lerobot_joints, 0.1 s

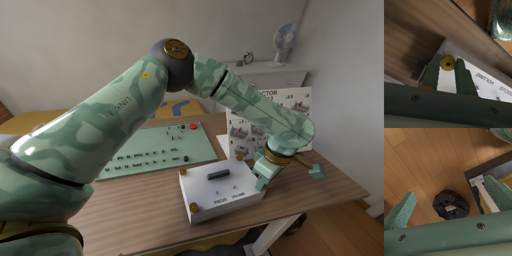R joints 65 85 -35 115 146 -136 47, 401 -442 981, 0 0 -100, -56 83 0, 110. L joints 127 5 -126 87 139 -72 158, 519 21 890, 0 0 -100, -95 31 0, 24. Torso joints 234. Base. Head 36 35. Camera 183 51 1285, 66 47 -58, 58 -81 0
{"right_j1.pos": 64.8, "right_j2.pos": 85.0, "right_j3.pos": -35.3, "right_j4.pos": 115.1, "right_j5.pos": 145.9, "right_j6.pos": -136.2, "right_j7.pos": 46.5, "right_grip.pos": 100, "left_j1.pos": 126.9, "left_j2.pos": 5.3, "left_j3.pos": -126.0, "left_j4.pos": 87.3, "left_j5.pos": 139.4, "left_j6.pos": -71.9, "left_j7.pos": 158.2, "left_grip.pos": 22, "t1.pos": 234.4, "forward.pos": 0.0, "left.pos": 0.0, "turn_left.pos": 0.0, "pan.pos": 35.5, "tilt.pos": 35.4}

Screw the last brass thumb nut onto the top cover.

{"right_j1.pos": 64.8, "right_j2.pos": 85.0, "right_j3.pos": -35.3, "right_j4.pos": 115.1, "right_j5.pos": 145.8, "right_j6.pos": -136.1, "right_j7.pos": 46.5, "right_grip.pos": 100, "left_j1.pos": 126.7, "left_j2.pos": 5.2, "left_j3.pos": -126.0, "left_j4.pos": 87.2, "left_j5.pos": 139.2, "left_j6.pos": -71.8, "left_j7.pos": 158.1, "left_grip.pos": 0, "t1.pos": 234.4, "forward.pos": 0.0, "left.pos": 0.0, "turn_left.pos": 0.0, "pan.pos": 35.5, "tilt.pos": 35.4}
